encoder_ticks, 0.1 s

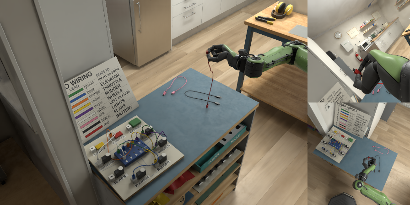R joints 3 78 130 -93 157, 500 -496 1262, 94 -25 -25, -23 -97 11, 2, tips 18 34 106, 18 58 107, 6 44 63, -10 43 57. Torso joints 766. Base. Camera 746 581 1941, 0 -75 -66, -100 4 -4
2082,2937,3525,990,3832,2,18,34,106,18,58,107,6,44,63,-10,43,57,766,0,0,2048

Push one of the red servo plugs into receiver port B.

2071,2910,3532,1078,3771,0,17,38,104,19,54,105,7,45,63,-10,43,57,766,0,0,2048
